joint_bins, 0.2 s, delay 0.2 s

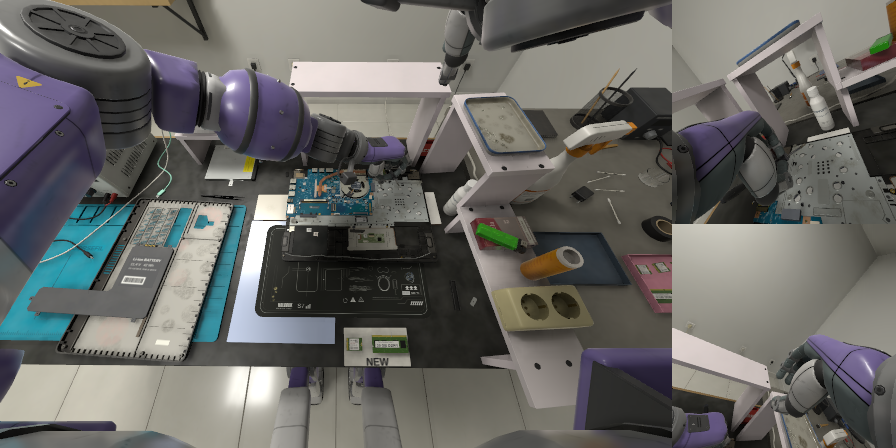R joints 153 42 -105 140 55 -104 113, 475 -146 347, 39 -15 -91, 85 -32 42, 26, tips 15 26 125, 24 67 125, 6 67 125, -10 40 66. L joints 117 13 -124 83 25 2 74, 517 -142 63, 1 -35 -94, -39 86 -33, 0, tips 17 -37 105, 19 -54 107, 7 -45 63, -10 -42 56. Torso joints 383. Base. Head 0 63. Camera 164 0 502, 45 0 -89, 0 -100 0

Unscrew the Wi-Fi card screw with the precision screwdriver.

128 128 128 128 128 128 128 69 128 128 128 128 128 128 128 128 128 128 128 128 128 128 128 128 128 128 128 0 128 128 128 128 128 128 128 128 128 128 128 128 128 128 128 128 128 128
